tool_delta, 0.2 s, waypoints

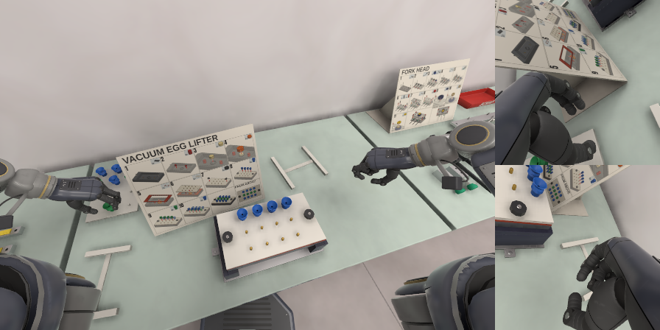R 362 481 314, 0 100 1, -91 -1 42, 7, tips 17 30 107, 18 63 108, 7 43 74, -10 40 66, -21 39 59. L -440 536 250, 1 100 0, -94 1 -35, 43, tips 15 -18 124, 24 -75 125, 7 -76 126, -10 -40 66, -22 -39 60. Base. Head 0 52. Camera 675, 0 79 61, 100 0 0

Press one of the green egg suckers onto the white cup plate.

R500500500t500500500i500500500m500500500r500500500l500500500 L464529527499500500501t500500501m500500500r500500500l500500500 B500500500 E500499
